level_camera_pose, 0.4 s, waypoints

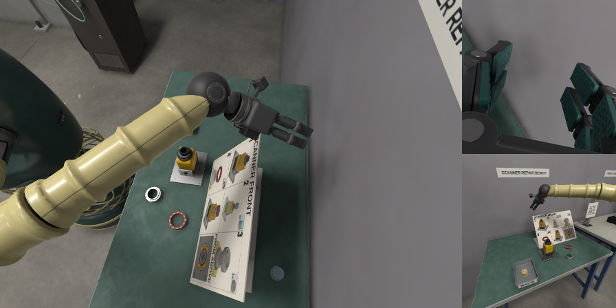R 157 466 293, 85 53 -4, 36 -62 -69, 66. Camera 813, 1 89 45, 100 -2 0
R539617323585553496536438431066

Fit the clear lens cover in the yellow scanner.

R540616287577555532560453435066
